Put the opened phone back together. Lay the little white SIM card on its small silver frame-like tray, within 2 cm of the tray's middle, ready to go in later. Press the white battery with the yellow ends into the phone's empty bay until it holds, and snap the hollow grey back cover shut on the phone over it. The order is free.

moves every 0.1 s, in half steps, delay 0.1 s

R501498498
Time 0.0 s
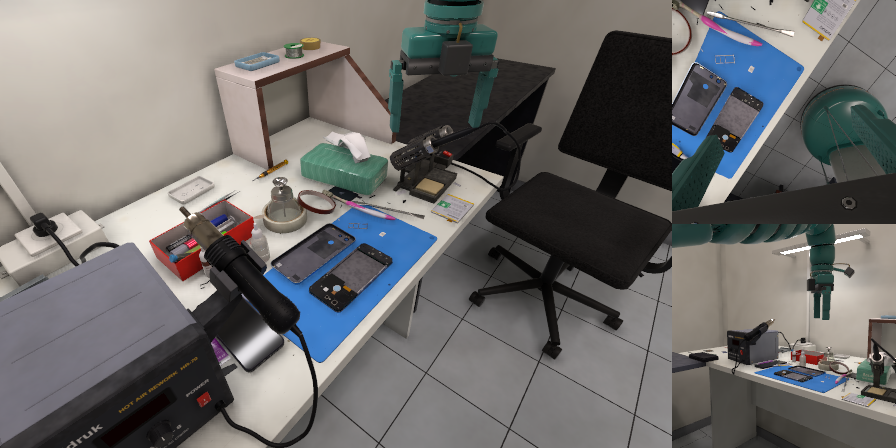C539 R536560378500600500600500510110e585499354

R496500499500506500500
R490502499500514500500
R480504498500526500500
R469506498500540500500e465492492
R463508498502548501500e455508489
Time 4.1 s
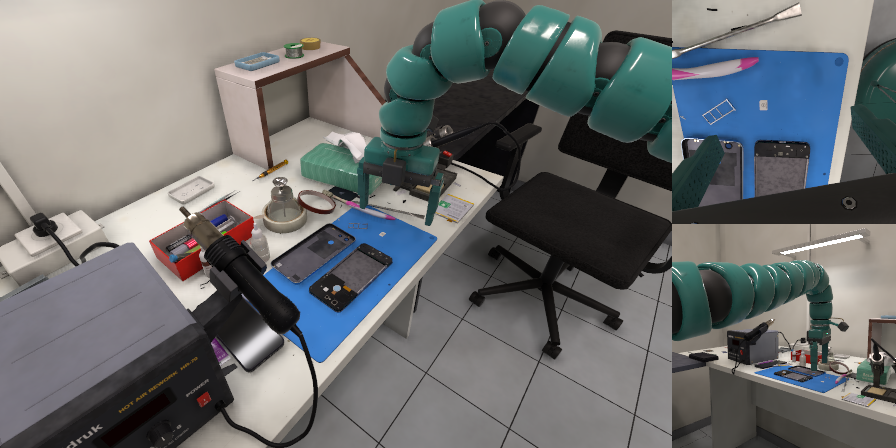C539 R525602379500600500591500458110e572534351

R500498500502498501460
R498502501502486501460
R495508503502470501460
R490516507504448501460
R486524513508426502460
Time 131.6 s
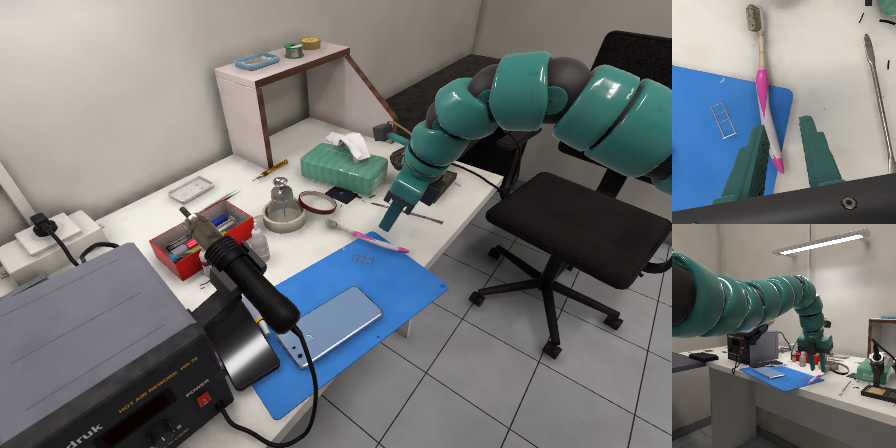C539 R523606378470594516546500589027e588547338

R505508489500502500500e491522473
R495498488501500502500
R494498490503502503500
R491496487503502503500e489510474
R487496480503502505500e485514467
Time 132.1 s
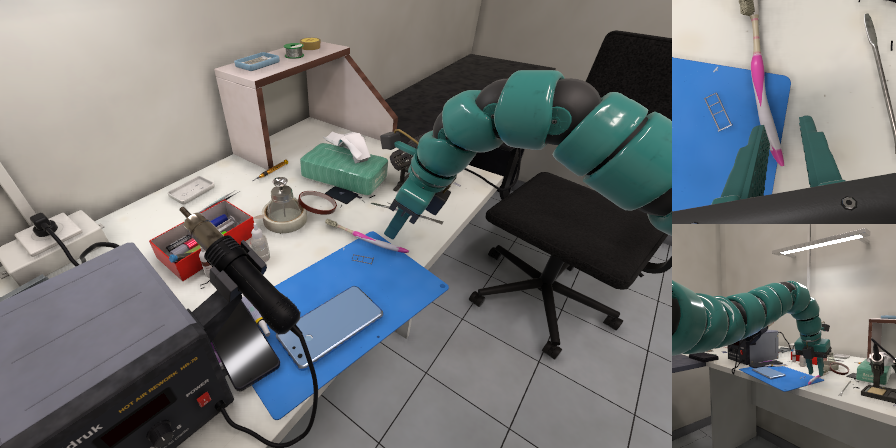C539 R524608376469594517549500587027e586553330

R488498482
hold
R501498498502500501500
R501498498
hold
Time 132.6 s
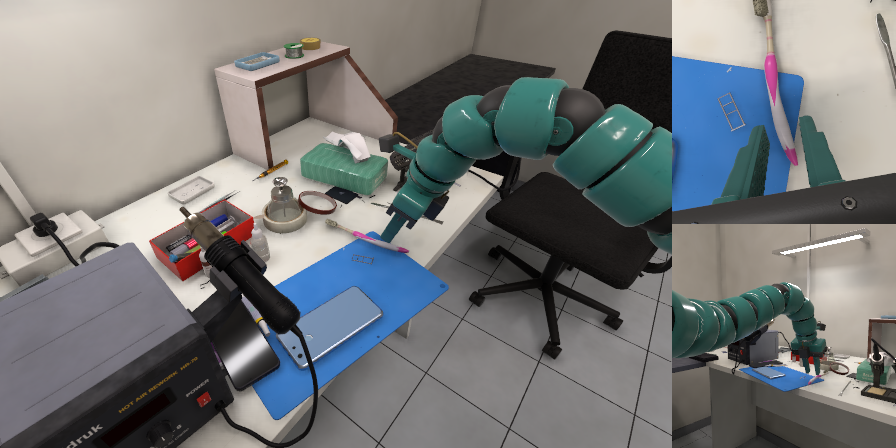C539 R522608373468593519549500587027e584555325

hold
R501502498501496502500
R502508494503492505500e502516484
R504516493504490507500e499530473
R505522491506486510500e501540467
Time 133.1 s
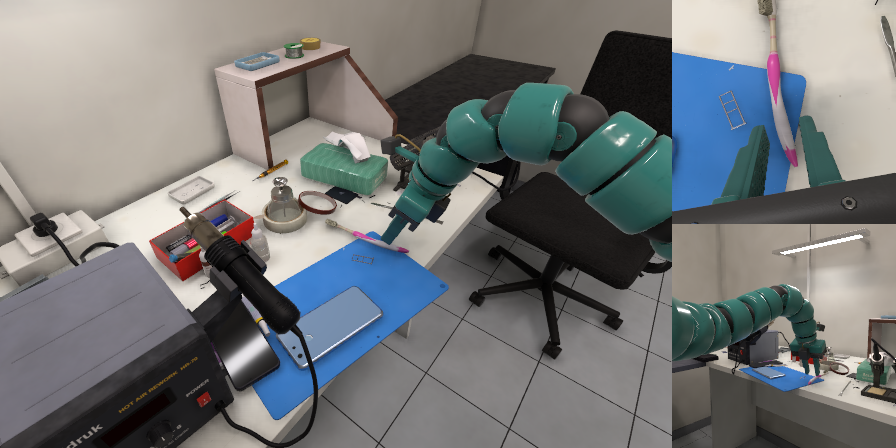C539 R522610373463591518545500589027e584559322

R506524493504488507500e503540476
R504524493503494503500
R501514498501498502500
R500508500
R500502500
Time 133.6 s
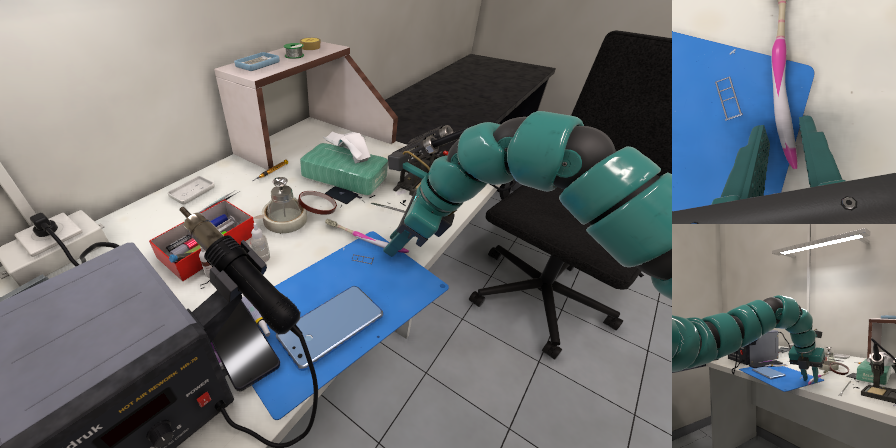C539 R523615372459589518539500592027e585565318

Re496508499
hold
hold
hold
hold
R501500498501500498496
